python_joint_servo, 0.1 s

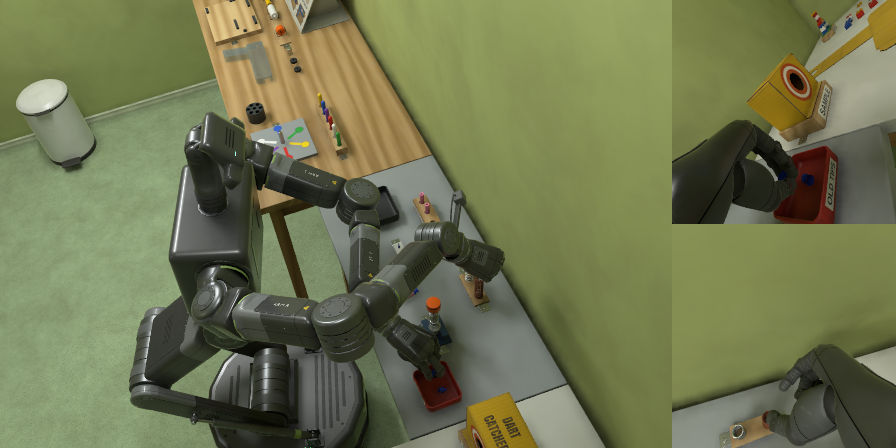R joints 122 30 -118 91 -97 50 -80, 612 -83 183, 5 47 -88, 92 -37 -15, 14, tips 15 26 124, 15 68 125, 6 43 74, -10 40 66, -21 39 60. L joints 74 -13 -89 82 14 -61 61, 460 -292 61, 37 -21 -91, -63 66 -41, 0, tips 14 -38 124, 23 -47 123, 5 -58 125, -10 -43 56, -22 -42 51. Torso joints 229. Base. Camera 416 -1013 1466, -8 64 -76, 99 -3 -14
right.servo_j([2.133, 0.523, -2.058, 1.590, -1.685, 0.865, -1.398])
right.gripper.move(0.014)
right.move_thumb(0.015, 0.026, 0.124)
right.move_index(0.015, 0.068, 0.125)
right.move_middle(0.006, 0.043, 0.074)
right.move_ring(-0.010, 0.040, 0.066)
right.move_little(-0.021, 0.039, 0.060)
left.servo_j([1.298, -0.220, -1.550, 1.433, 0.236, -1.060, 1.066])
left.gripper.move(0.000)
left.move_thumb(0.014, -0.038, 0.124)
left.move_index(0.023, -0.047, 0.123)
left.move_middle(0.005, -0.058, 0.125)
left.move_ring(-0.010, -0.043, 0.056)
left.move_little(-0.022, -0.042, 0.051)
torso.move(0.229)
base.move(0.000, 0.000, 0.000)

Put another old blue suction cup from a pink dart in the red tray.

right.servo_j([2.132, 0.523, -2.058, 1.590, -1.686, 0.865, -1.397])
right.gripper.move(0.015)
right.move_thumb(0.016, 0.026, 0.124)
right.move_index(0.015, 0.067, 0.125)
right.move_middle(0.006, 0.044, 0.074)
left.servo_j([1.290, -0.220, -1.555, 1.431, 0.228, -1.057, 1.070])
left.move_thumb(0.011, -0.055, 0.117)
left.move_index(0.021, -0.042, 0.121)
left.move_middle(0.005, -0.044, 0.117)
left.move_ring(-0.011, -0.042, 0.056)
left.move_little(-0.021, -0.041, 0.052)
